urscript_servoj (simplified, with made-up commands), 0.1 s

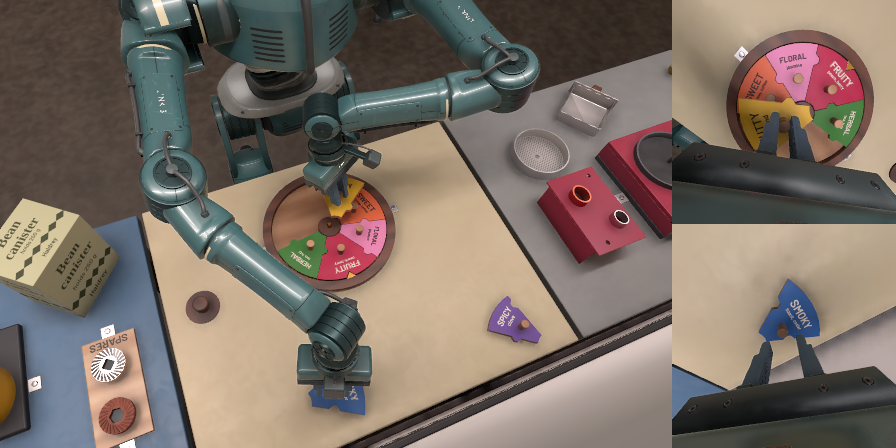R joints 84 12 -100 45 -97 72 -121, 654 -152 64, 19 -9 -98, 40 92 -1, 34. L joints 89 9 -102 117 -105 89 -39, 320 -3 90, 18 11 -98, 51 -86 0, 15. Torso joints 434. Base. Camera 753 -209 871, -42 20 -88, 38 93 3
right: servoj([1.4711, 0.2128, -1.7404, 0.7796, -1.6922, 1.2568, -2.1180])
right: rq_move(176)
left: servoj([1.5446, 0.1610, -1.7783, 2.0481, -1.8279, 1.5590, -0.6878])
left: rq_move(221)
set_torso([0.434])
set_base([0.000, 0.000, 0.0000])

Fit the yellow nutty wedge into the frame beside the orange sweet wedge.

right: servoj([1.4779, 0.2109, -1.7611, 0.7790, -1.6744, 1.2480, -2.1167])
left: servoj([1.5157, 0.1055, -1.8089, 2.0781, -1.8351, 1.5685, -0.5106])
left: rq_move(254)
